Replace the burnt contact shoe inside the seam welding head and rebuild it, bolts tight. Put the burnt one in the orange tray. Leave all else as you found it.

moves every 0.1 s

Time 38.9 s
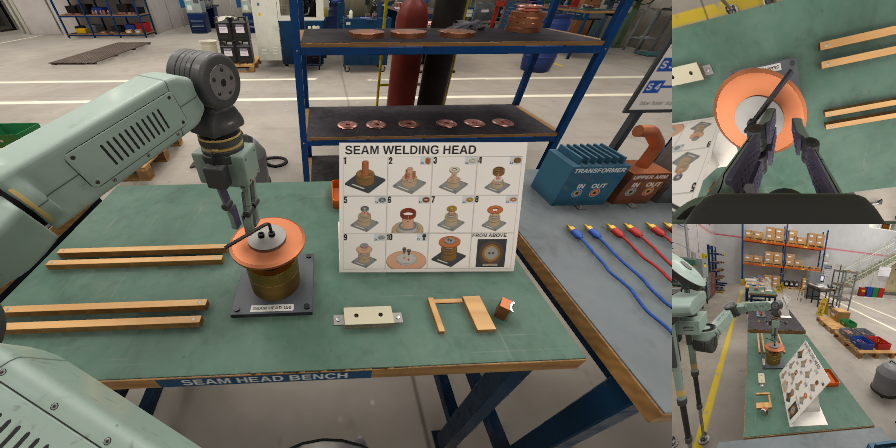C540 R457586348500600501401500517020e420547271 E496540

R529500456e492500476
R546500476499502500500
R553500498499503500500
R548500524499503500500
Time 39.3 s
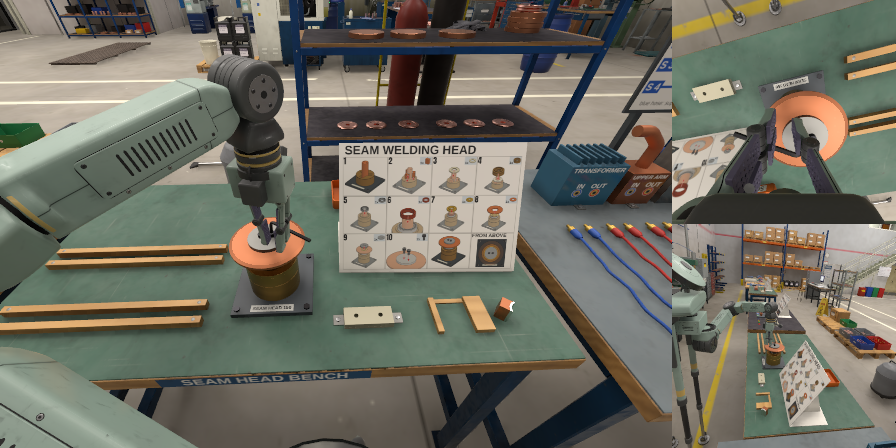C540 R476586341500600500402500521020e420545269 E496540

R533500542499502500500
R508500551499502499500
R485500551500502499500
R462500536501502500500
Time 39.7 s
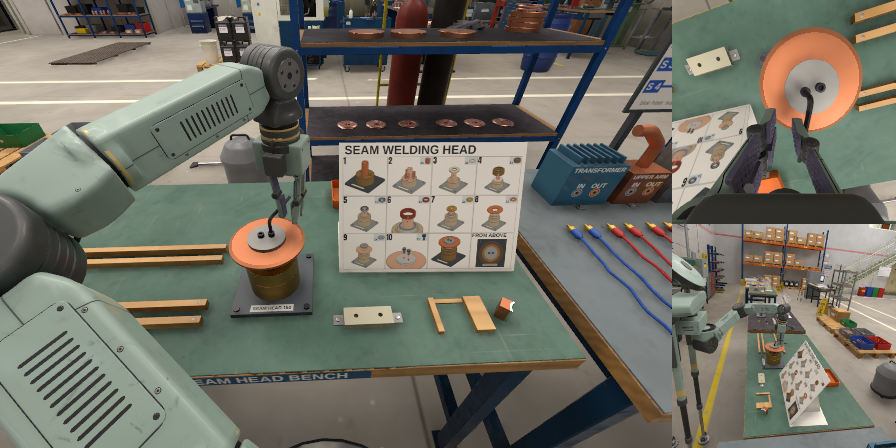C540 R477585361500600499403500524020e429544286 E496540

R449500516501502500500
R448500489501502500500
R457500468501502500500
R478499453501502501500
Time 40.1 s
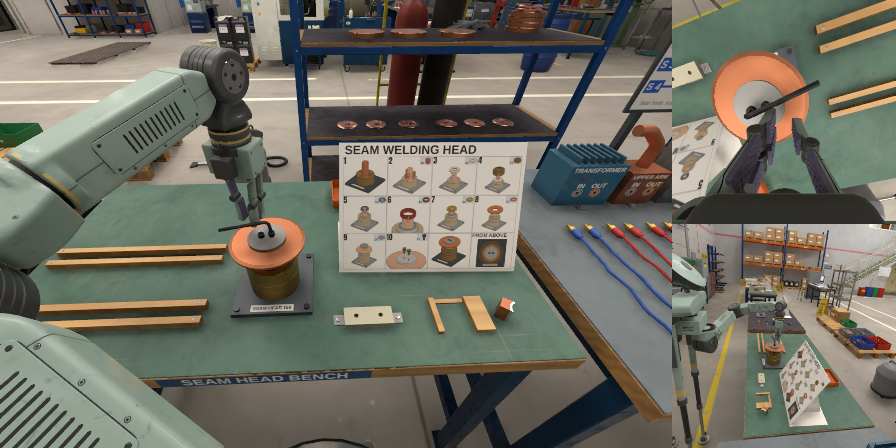C540 R458586354500600500404500527020e423547277 E496540

R501499448500503500500
R527499457
R545500471499502500500
R552500496499503500500
